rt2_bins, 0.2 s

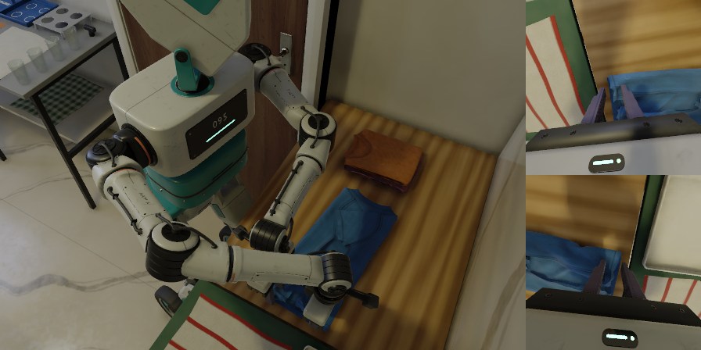R 555 -122 34, -6 5 -100, 15 -99 -6, 37. L 437 -143 33, 4 5 -100, -14 99 5, 37. Base. Camera 706 -500 1013, -42 49 -77, 77 64 -1

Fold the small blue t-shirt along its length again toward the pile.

0 127 127 122 130 127 128 182 129 128 122 128 130 128 182 128 128 128
